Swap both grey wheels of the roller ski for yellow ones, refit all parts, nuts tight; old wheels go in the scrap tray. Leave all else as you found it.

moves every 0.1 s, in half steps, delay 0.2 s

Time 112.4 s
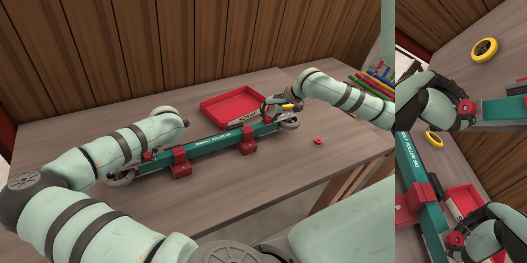C542 R571633415500600500415500552020t513523604i517555605m504554605e655605371 L468633369500600500590500456018t511476604i519445606m503446605e447577298

R500496496502500500500t501519494i499486496 Lt508472488
hold
Rt502520493i498485495
Rt502519494i499486495
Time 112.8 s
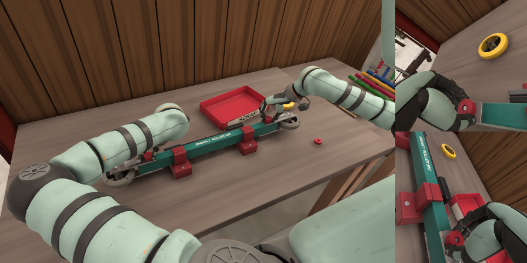C542 R571633415499600500413500549020t513523604i518555605m503555605e655605371 L468633369500600500592500460018t511476604i519445606m503446605e448577299

hold
R502494500t501510498i500493498m500497499 L500494500t504485496i499511497m500504499
R500492504t500501500i499500500m501500500 L500494504500502500500t499500500i500501500m500501500
R499490510500504498500t500499500i500501500m500501500 L499494510500504500500t500501500i500499500m500499500
R497492518500506498500t499499499i500502500m500502500 L495494518500504500500t501501500i500498500m500498500
R492496525500508500500t499500499i500503500m500503500 L489496523500506500500t502500500i500497500m500498500
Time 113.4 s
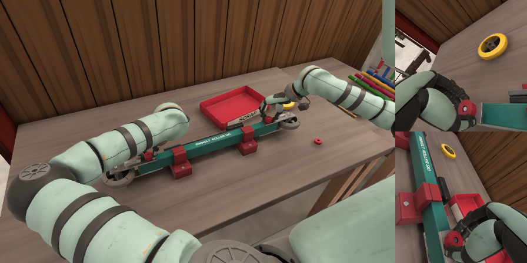C542 R571632416500600500413500549023t513520605i518556605m503555605e654604371 L468633370500600500591500458022t510480605i519444606m503445605e448577299

R486498525500510500500t500501499i500503500m500504500 L481498523500510500500t502499499i500496500m500497500
R479498521500512500500t500502499i500503500m500504500 L475498518500512500500t502498499i500496500m500496500
R473500512500512500500 L469498510502512500500t502496499i499497500
R470498500502512500500t502504499 L468496498502510500500t501494499m501498500
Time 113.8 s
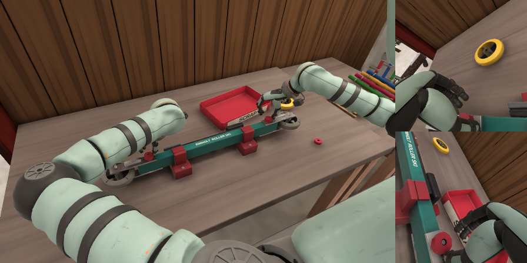C542 R569632422500600499417501556032t511515604i518559605m503559605e650604374 L466633375500600499588500452033t513487605i519440606m503442605e448578300

R471498486502512500500t503505500i500501500 L471494484500510500500t498493499i499500500m501499500
R478496475500512502500t505504500 L480494473500512500500t495494499
R490496467500512502500t508502501 L492496464500512500500t492497499
R506498466500512500500t508498501 L506498466500512500500t492501500
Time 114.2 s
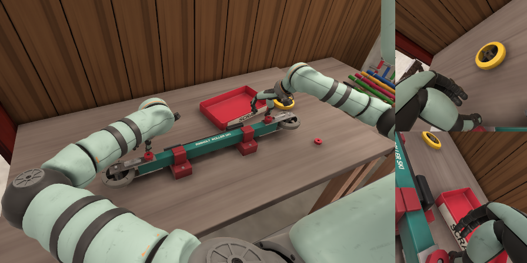C542 R563633421500600499422500563027t508522603i518561605m503560605e646605375 L460632374500600500584500446026t518478603i518439606m504440605e446578294

R520498473500512500500t506495501 L520498475500512500500t493505501
R527498486500514500500t503493501 L529500488500512500500t496507501
R530498500500512500500t499494501 L530500502500512500500t499505501
R529500510500512500500t496496501 L527500514500510500500t502506501e507500518
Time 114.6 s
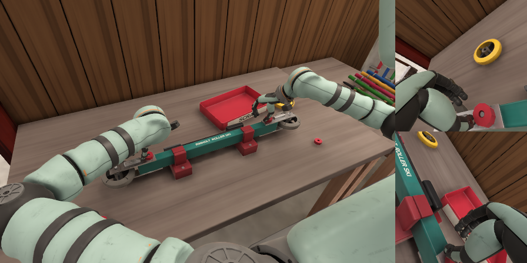C542 R566632416499600500428500570028t517521604i518561605m503560605e650605373 L463632369500600500579500439026t508478603i518439606m504440605e444578290

R523496519500512500500t494497501 L521498521500510500500t505504501
R516496525500512500500t492499500 L512498525500510500500t507501501
R506498530500512500500t491502499 L502498530500510500500t509498501
R494498528500512500500t492506499 L492498529500512500500t508494501
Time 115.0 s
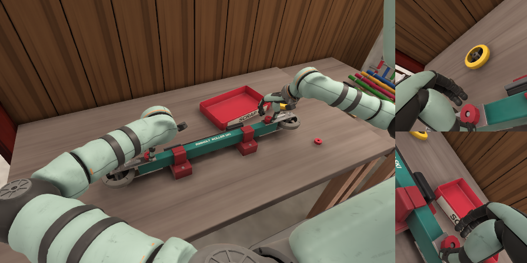C542 R570632418499600500435500576037t516512605i518561605m503560605e652604372 L467633372500600500574500432037t507489604i518439606m504440605e445578294

R483498523500510500500t496508499 L479498521500512500500t506491500
R475498510502510500500t499509499 L472496508500510500500t503489499
R472498496502512500500t502506499 L469494492502510500500t500490499
R475496484500512500500t504504499 L475494480502510500500t497494499
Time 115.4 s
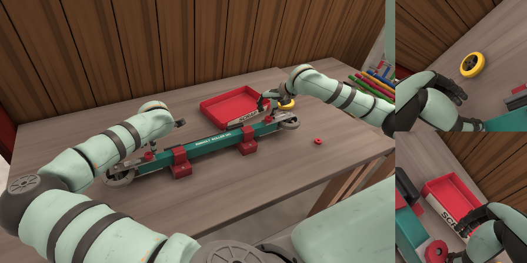C542 R568633424500600499442500581031t507517604i518561605m503560605e648604374 L465633378500600499567499426031t518483605i518439606m504440605e446579294

R484496473500512500500t505501500 L484494471500512500500t495498500
R496496466502512500500t506498501 L498496468500512500500t493501500
R510498467500512500500t506494502 L512496469500510500500t493505501
R523498477500512500500t504491502 L523498477500510500500t494509501
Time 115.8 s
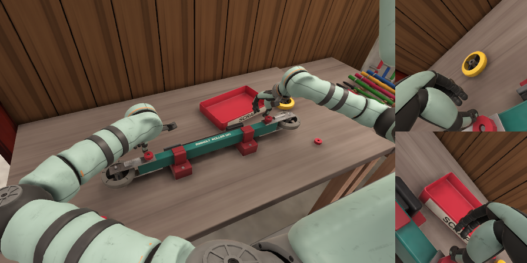C542 R564632420500600500449500586022t510527602i518561605m503560605e645605375 L461632374500600500561500421020t516472603i518439606m504440605e443577287

R531498486500512500500t501488502 L531502488500512500500t497513502
R534498500500512500500t498488502 L534502502500512500500t500514502
R531498512500512500500t495490502 L531498514500512500500t504512502
R525498520500512500500t493494501 L522496525500510500500t507507501
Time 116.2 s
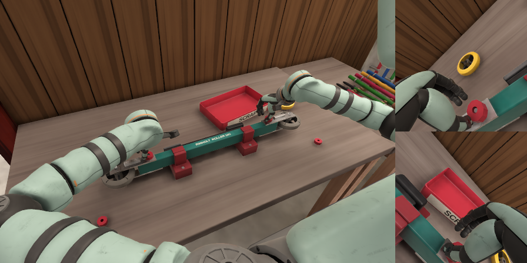C542 R569632417499600500458500591030t519518604i518561605m503560605e649605373 L466633370500600500554500416029t506481604i518439606m504440605e442578286

R518498527500512500500t493499500 L512498529500510500500t508502501
R506496528500512500500t494504499 L500498528500510500500t507497500
R492496525500510498500t496507499 L487496523500510500500t505493500
R481498517500510498500t498509499 L479498515502512500500t503490499
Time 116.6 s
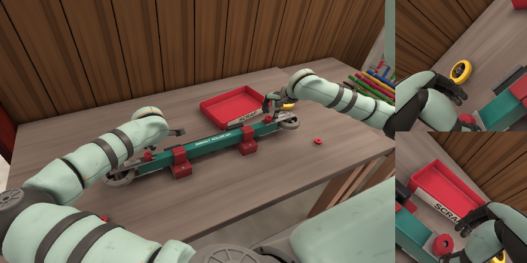C542 R572632422499600500466500594040t511508605i518561605m503560605e649604374 L469633376500600499547499412041t513493605i518439606m504440605e444579290

R472500508500512500500t501510499 L470498504502512500500t500488499
R472500494502512502500t505510499 L469496490500510500500t496489499
R475498480502512500500t508508500 L474496476500510502500t494492500
R484498469500512500500t510503501 L486496467500512500500t492498500
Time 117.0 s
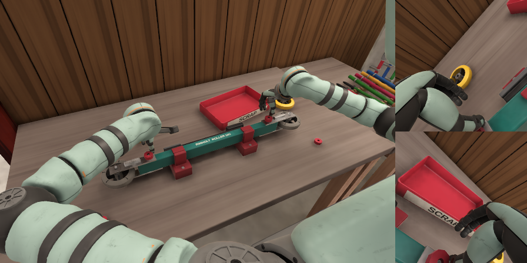C542 R569633425499600500474500597029t504520603i518561605m503560605e643605376 L465632378500600500540500408028t521480604i518439606m504440605e443579288

R496498464500512500500t509497501 L500498464500512500500t491503501
R512498467500512500500t507493502 L516500469500512500500t492508501
R525498476500512500500t503490502 L529500480500512500500t495512502
R531498488500512500500t499489502 L534500492500512500500t499513502
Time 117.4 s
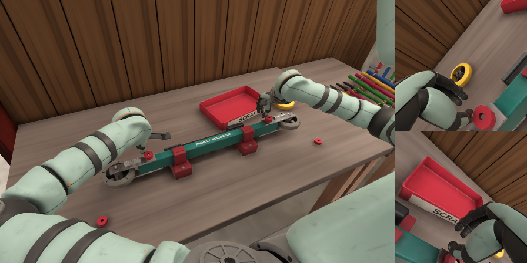C542 R567632419500600500483500599021t517528602i518561605m503560605e642606375 L463632372500600500532500405019t510471602i518439606m504440605e441577282

R534498500500512500500t496490501 L534500504500510500500t503512502
R531498512500512500500t494492501 L529498516500510500500t507508501
R525498522500512500500t492497500 L522498525500512500500t509503501
R516498527500512500500t491503500 L510498527500510500500t509497501
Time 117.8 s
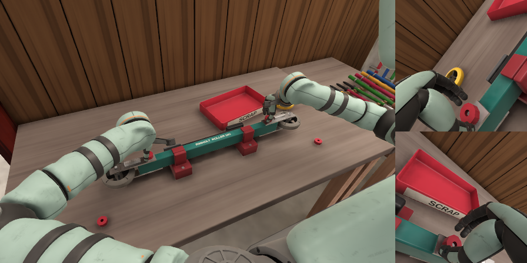C542 R572632418499600500492500600036t520512604i518561605m503560605e645606374 L469633372500600500523500403037t505489604i518439606m504440605e442578284

R504498530500512500500t492509499 L498498528500510500500t507492500
R490498525500512500500t496512499 L485498523500510500500t504488500
R479500515500512500500t501513499 L475498514500512500500t500486499
R472500504500512500500t504511500 L470498498502512500500t497487499
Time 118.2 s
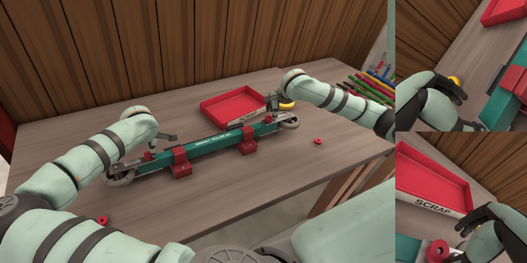C542 R574632424499600500501500600037t506512603i518561605m503560605e642605376 L470633378500600499515499401038t519490605i518439606m504440605e443579288

R471498488502512500500t507508500 L469496482502510500500t494492499
R476496473502512500500t507503500 L480496471500510500500t494498500
R490498467500512500500t505499501 L496496466500512500500t494503500
R506498468500512500500t503496501e492516493 L510496467500512500500t496506501
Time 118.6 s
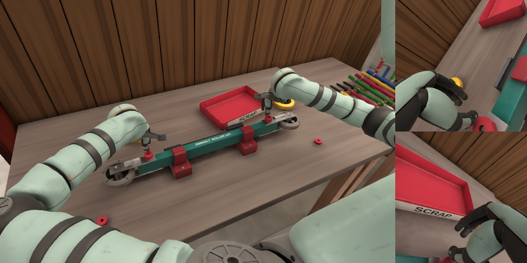C542 R568633423499600500510500599022t512526602i518561605m503560605e636606377 L464632377500600500507500400021t514473603i518439606m504440605e442578284

R520498475500512500500t500495501 L525496476500512500500t498507501
R521496479500508500500t498494501 L527496482500508500500t502506501
R515496479t496496500 L519496483t503504501
R507496484t496498500 L511498485t504501501
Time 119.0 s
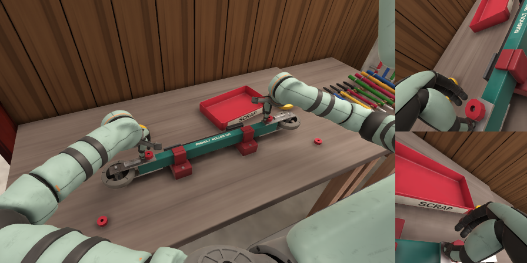C542 R570632417499600500518500598029t517520604i518561605m503560605e636609375 L467632371500600500499500400030t509482604i518439606m504440605e440577279

Rt497499500
Lt502499500
Rt499500501 L500496498
R502496498t500500501
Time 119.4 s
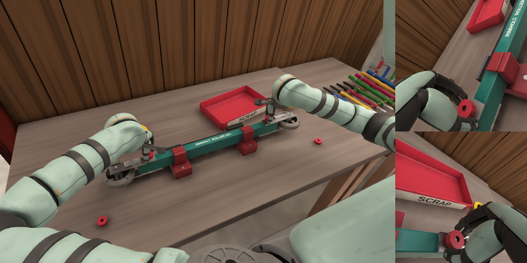C542 R571632415499600500519500598030t513518604i518561605m503560605e637609375 L468632369500600500499500400031t513483605i518439606m504440605e440577278

Rt500504501i500495500m500496500 Lt500494499i500507499m500505500
R502496498500498500500t500505500 L502496498500498500500t500494500
R502496498500496500500t500505500i500494500m500495500 L502498498500494500500i500506500m500505500
R502498498500492500500t500505500i500499500m500498500 L502498498500492500500t500501500i500499500m500505500
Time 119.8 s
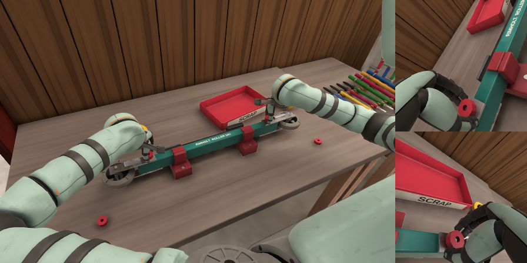C542 R571632415499600500518500598025t512521605i518558606m503558605e637609375 L468632369500600500500500400023t513479604i518443605m504443605e440577278

R502498498500490500500t500503499i500497499m500499500 L502498498500490500500t500496499i500503499m500501500e500496506
R500496498500488500500t501511497i499492498m500497499 L502498498500488500500t501488497i500508498m500502499
R502496498500464500500t502517494i499487496m500495498 L502496498500466500500t501485496i500510497m500503498
R502496498500426500500t502518494i499487496m501494497 L502496498498426500500t501487496
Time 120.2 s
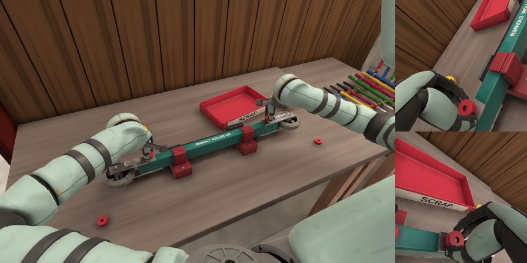C542 R571632415500600500511500599022t513523604i518557605m503557605e638609375 L468632369500600500507500400021t513478604i518444605m504444605e440576279

R504494498500400500500t502518494i499487496m501493497 L502494498500400502500t502486496i499511497m500505498
R504492498500392502500 L504492500500392502500t502484495i499512496
R502492500500416502500m500493498 L502492500500416502500t502483495i499513496m500506498
R502494500502460502500 L500494500500460504500t502482495i499514496
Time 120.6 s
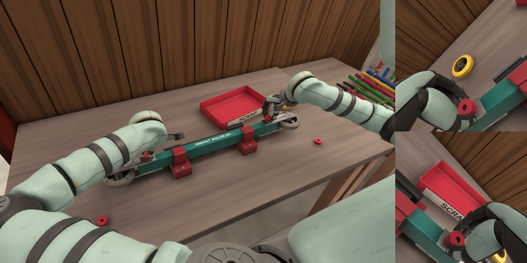C542 R571632415501600499446501584020t513524604i518556605m504556605e651606372 L468632369501600500568499427020t513477604i518444605m503445605e443578289

R500496498500490502500
L500496496500498500500
hold
Rt500517494i500487496
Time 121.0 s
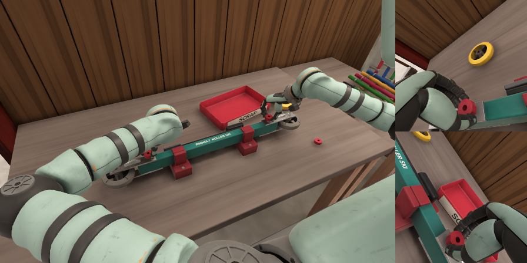C542 R571631415500600500432500573020t514524604i517556605m503556605e653606371 L468631369500600500580500440019t512477604i518444605m503446605e445577293

R502496498
R502492498 L502494498
R500488498 L500488498
R500482498 L500482498
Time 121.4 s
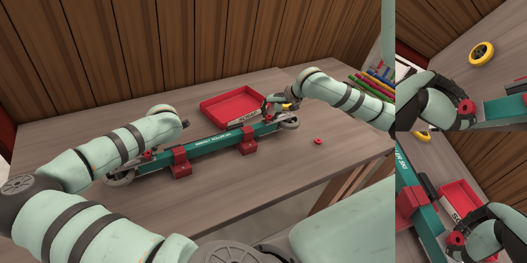C542 R571631415500600499432500573020t513524604i518556605m503556605e653605371 L468631369500600500580500440019t512477604i518444605m503446605e445577294

R501476492 L506476494500502500500
R503470482500502500500 L511470487500504500500
R504474462500506500500 L526474470500506500500
R506488432500508500500 L547488449500506500500
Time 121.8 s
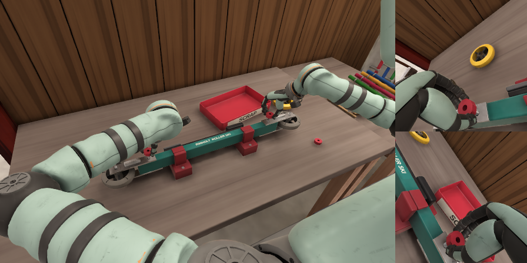C542 R571626414500600500432500574020t512524604i518555605m503556605e654603372 L469627368500600500579500439019t512477604i518444605m503446605e445574293

R508506411500506500500 L560506436500506500500
R508522405500506500500 L566520432498508500500
R507540413500508500500e510532475 L562538436498508498500
R505558426498508500500e506546468 L553558445500508498500
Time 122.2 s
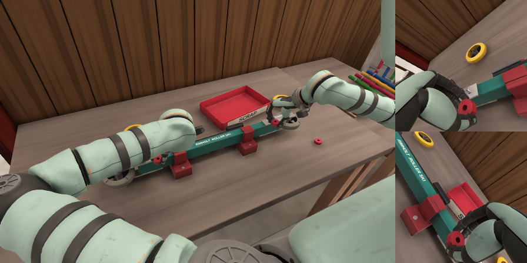C542 R572628396500600500437499577020t512524604i518555605m503556605e659603369 L481628356499600500576501435019t512477604i518444605m503446605e444574291

R504572442498508498500 L541574457500508500500
R503578460498506498500 L528580470498506500500
R502572476498506500500 L517572481498506498500
R501556488500506500500 L507558490500506498500
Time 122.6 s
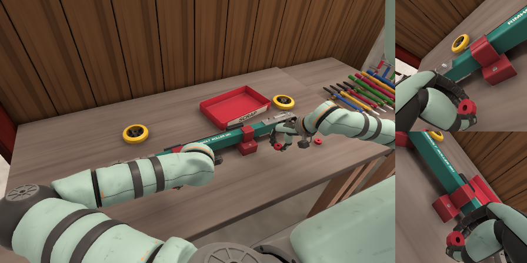C542 R573643384500600500441500581020t512524604i518555605m503556605e660614361 L490643347500600500572500431019t512477604i518444605m503446605e445584292

R502540494 L504542496500504500500
R502530496500502500500 L500528498
R500520498 L500518498
R500510498 L502512498t503482494
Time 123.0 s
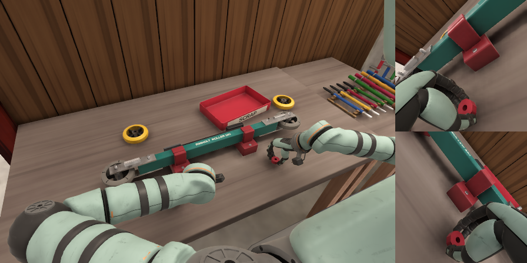C542 R573654382500600499444501583020t512524604i518555605m503556605e661619356 L491654345500600499570500429019t512477604i518444605m503446605e447591290

R500504500 L502504498
L500500498
hold
hold
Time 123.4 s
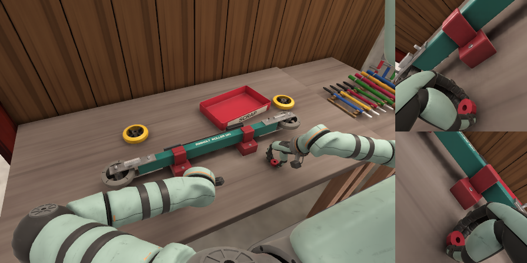C542 R573656382500600499444501583020t512524604i518555605m503556605e661620356 L491656345500600499570500429019t513477604i518444605m503446605e447593290

Rt501514496i499491497m501495498 L500498500t502486496i499511497m501504499
R502496498t500505499i500497499m500498499 Lt501495499i500504499m500501500
Rt500499500i500501500m500501500 L500496500t500501500i500499500m500499500
R500494498t500499500i500501500m500501500 L500492498t500501500i500498500m500499500
R500490498t500499500i500502500m500502500 L500490498t500501500i500498500m500498500
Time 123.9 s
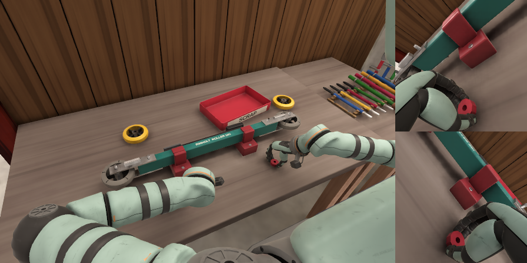C542 R573656382500600499444501583021t512523604i518556605m503556605e661620356 L491656345500600499570500429021t513478604i518444605m503445605e447593290

R500486498t500498500i500502500m500503500 L502486498t500502500i500498500m500497500
R502480498t500497500i500503500m500503500 L502480498t500503500i500497500m500496500
R502474498 L500472498502502500500e496480502
R500462500502502500500 L498460500502506500500e492470499
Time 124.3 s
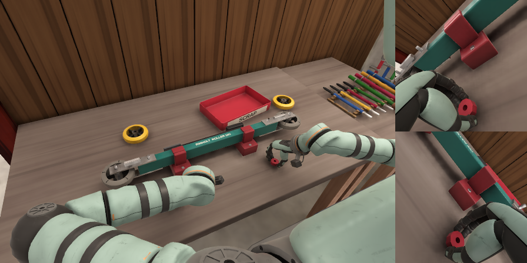C542 R573654382500600499444501583026t512521604i518558605m503559605e661619356 L491654345500600499570499429025t512480605i518441606m503442605e446591290

R500446506502506500500 L496448502500510500500e488462495
R503428518500508500500 L484430507500514500500e485446485
R508416534500508500500i499500500 L469416514500516500500
R513420553500508500500 L449422525500516500500
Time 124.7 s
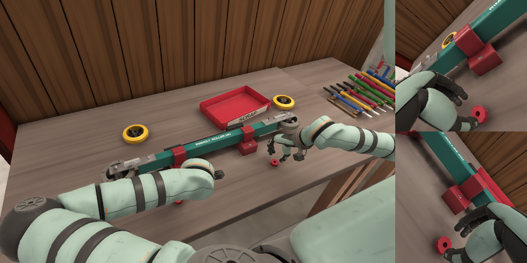C542 R574644383500600500446500584030t512519604i518560605m503561605e659615361 L490644346500600500566500425030t512482604i518439606m503440605e444582288

R517434571500508500500 L434436534500516500500
R519452585500508500500 L422452541500516500500i499500500
R522468593500508500500 L417466545500518500500
R524480595500508500500 L415480543500518500500
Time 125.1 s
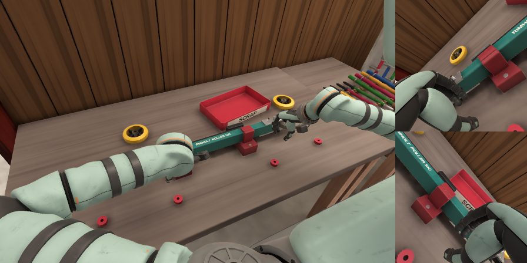C542 R577629397500600500452500588030t512518604i517560605m503561605e660604368 L478629353500600500556500417030t512482604i518439606m503440605e440571278

R522492587502508500500 L420492541500516502500
R516510563502508500500 L440510530502514502500
R510524537502506500500 L465524516502512502500
R505528516502504500500 L486528505
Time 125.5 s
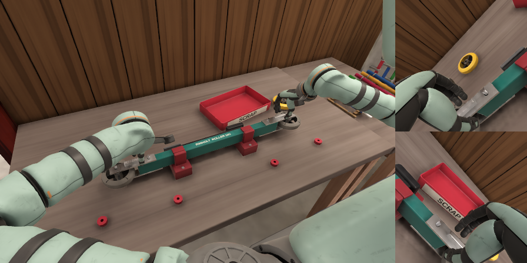C542 R581626417500600499457501590030t512518604i517560605m503561605e658602370 L460626363500600499545499411030t512482604i517439606m503440605e439570274

R502524502 L498526500500502500500
R502518498 L500518498
R500512498 L502510498
hold
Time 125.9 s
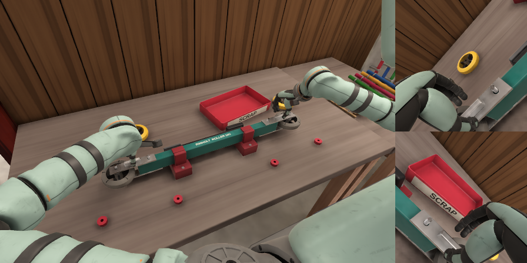C542 R582632420500600499459501591030t512518604i517560605m503561605e658605369 L457632364500600499541499409030t512482604i517439606m503440605e439573275

hold
hold
Rt501505500i500495500m500495500 Lt500495500i500506500m500505500
hold
Ri500495500m500495500 Lt500495500i500506500m500505500
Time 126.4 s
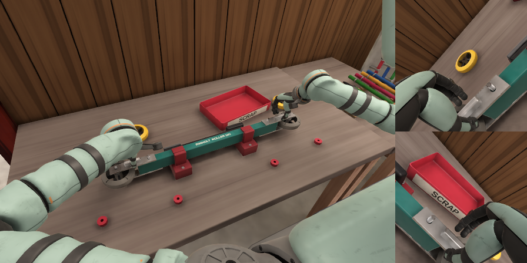C542 R582633420500600500459500591030t512518604i517560605m503561605e658606368 L457633364500600500541500409030t512482604i517439606m503440605e439573275

Rt500504500i500495500m500495500 Lt500495500i500506500m500505500
Ri500495500m500495500 Lt500496500i500506500m500505500
Rt500503500i500495500m500495500 Lt500496500i500506500m500505500
Rt500504500i500495500m500495500 Lt500496500i500507500m500505500
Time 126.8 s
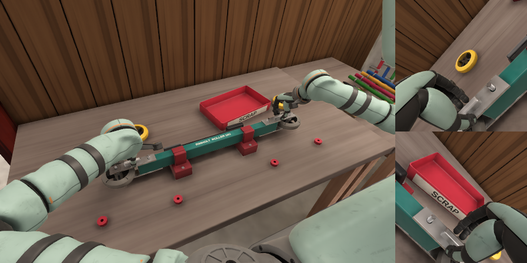C542 R582633420500600500459500591018t513524604i517554605m503554605e658606368 L457633364500600500541500409016t513476605i517447606m503447605e439573275

Rt500504500i500495500m500495500 Lt500495500i500504500m500505500
Rt500504500m500495500 Lt500499500i500503499m500501500
Rt500502499i500497499m500499499 Lt501494498i500506497m500502498
Rt501507497i500495497m500498498 Lt501489496i500509496m501503498
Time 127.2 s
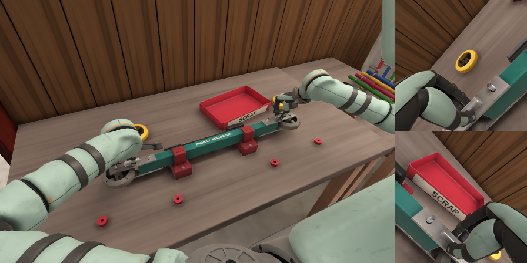C542 R582633421500600500459500591010t513527605i517549606m503549606e658606368 L457633364500600500541500409009t513473605i517451607m503451606e439573275

Rt501512495i500492496m501496497 Lt501486495i499511496m501505498
R502496496t501513496i500491497 Li499511496
R502492498 L502492496
R502486498 L502486496
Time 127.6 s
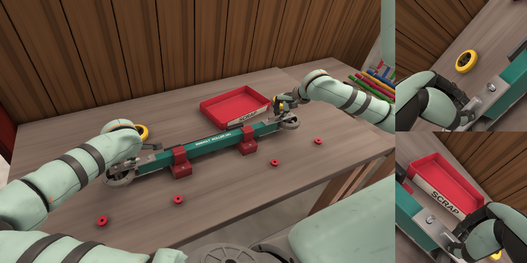C542 R582633421500600500459500591008t513528604i518548605m504549605e658606368 L457633364500600500541500409007t513471604i518452606m504451605e439573275

R502480496 L502480498
R502474496 L502474498
R502470498e494494506 L502468498
R505466490 L503466488
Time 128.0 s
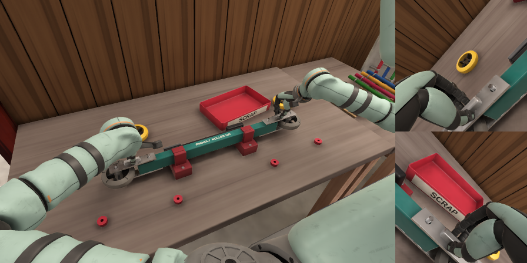C542 R582631420500600500459500591008t513529604i519548606m504549605e658604369 L457631364500600500541500409007t513471604i518452606m504451605e439572274

R514464475 L508464471
R529476454 L517476449
R546500429 L523500420
R551526421 L526528408
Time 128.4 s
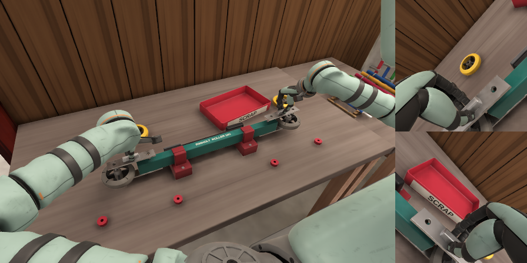C542 R584624417500600500459500591008t513528604i519548606m504549605e662601368 L458624360500600500541500409007t513472604i518452606m504451605e439567269

R547554425 L527554416
R536576442e538538439 L520574437
R524588462 L511588459
R513584479 L506584476
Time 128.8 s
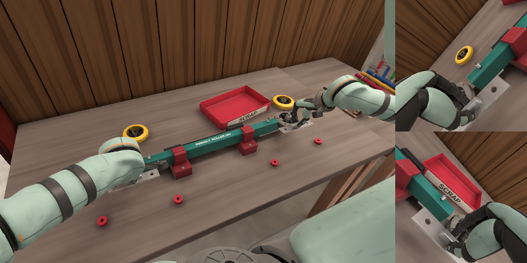C542 R594633401500600500459500591008t513528604i519548606m504549605e675604355 L464633342500600500541500409007t513472604i518452606m504451605e438568258

R505566490 L505566488e501536510
R504546496 L504546494
R502530496 L502530496
R502520498 L502518498
